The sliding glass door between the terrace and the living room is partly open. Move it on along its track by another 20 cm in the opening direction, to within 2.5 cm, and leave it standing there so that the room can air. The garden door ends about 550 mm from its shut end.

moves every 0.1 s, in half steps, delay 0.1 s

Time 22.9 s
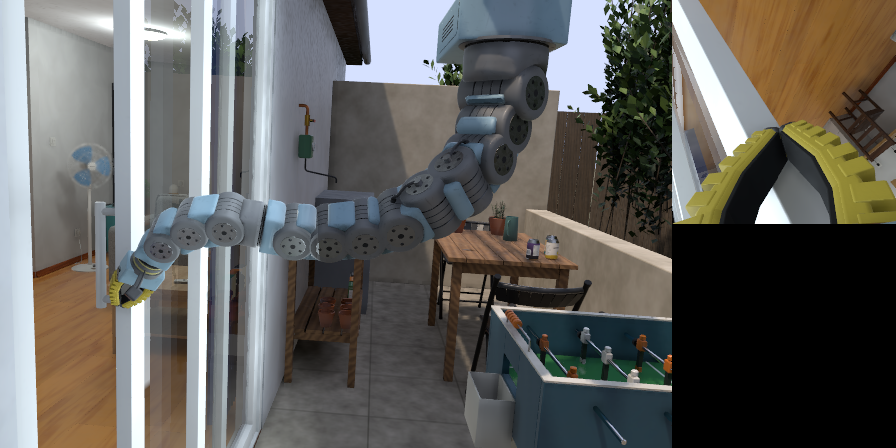C508 R388591539444573539420465451000e483545516

R506502580
R506502580
R505502579
R505502579
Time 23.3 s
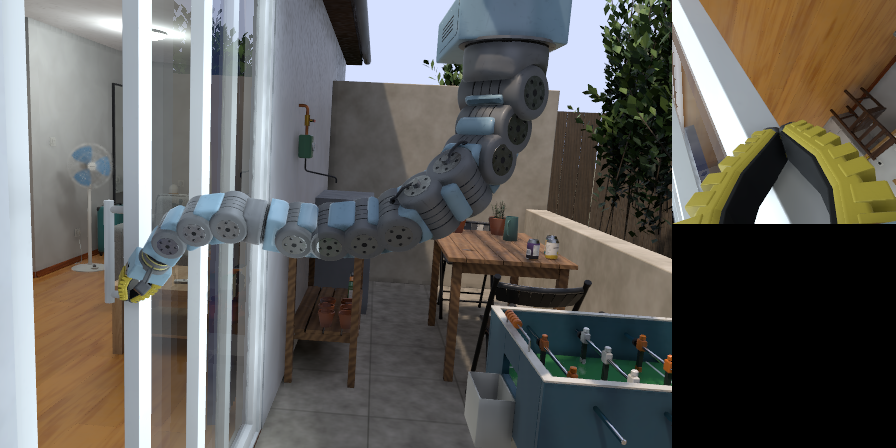C508 R389591549444573539420465451000e483545523

R507502578
R506502576
R505502572
R505502564
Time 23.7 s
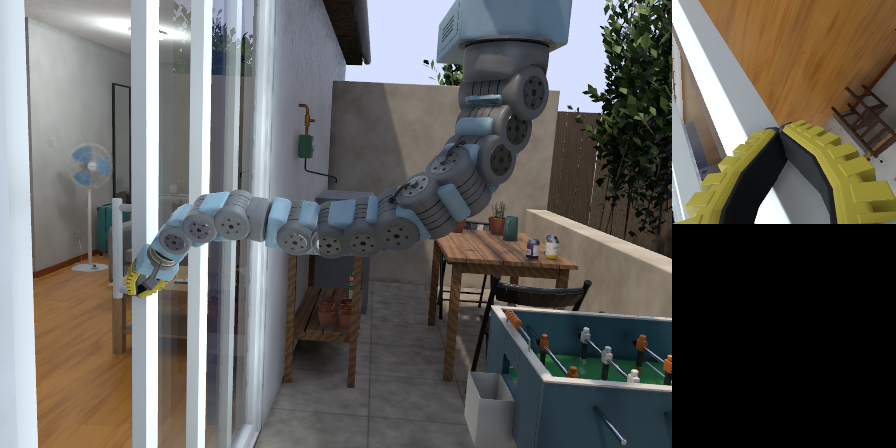C508 R390591559444573539420465451000e483544529

R504502555503502501500e499504527
R503502547
R503502539
R503502532
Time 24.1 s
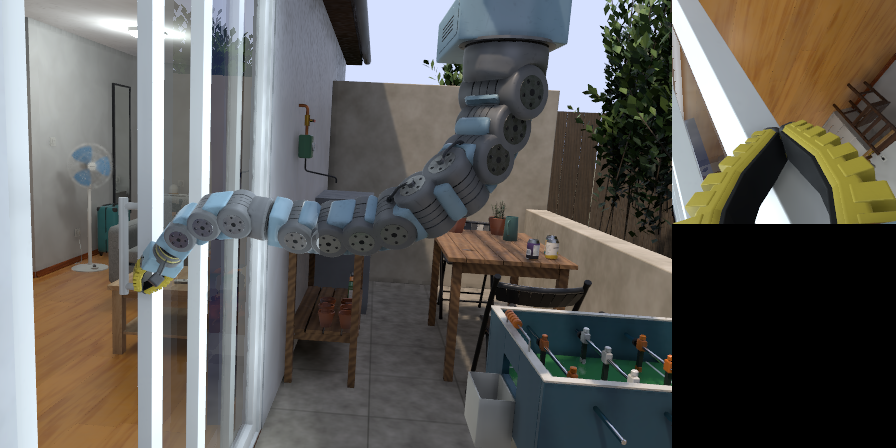C508 R390591565444572540420465451000e484545533

hold
hold
R507502500
R514502474501502497500
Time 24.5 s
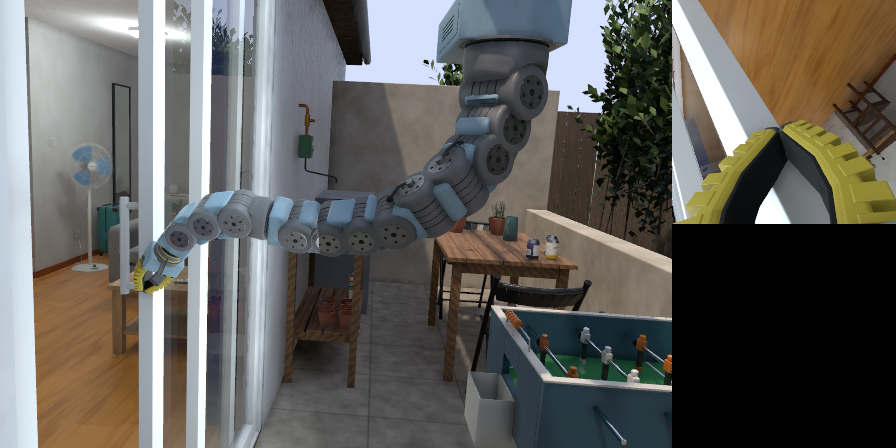C508 R391591566444572541420465451000e484545533

R532502447
R547502430498500497540
R562504441498500497540
R567500452498500497540
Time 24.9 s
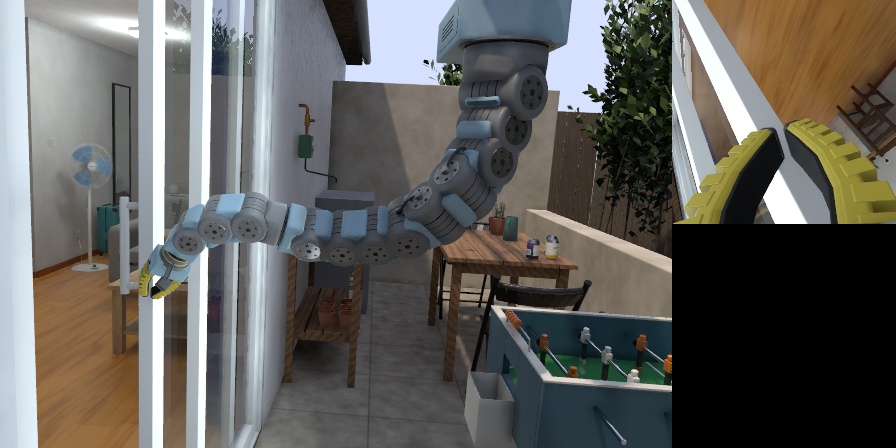C508 R401592553445574540419466452023e493550533

R575500461498500497540e555508535
R583502465498500497540e560500542
R589504474498500497530
R589502478497500495500
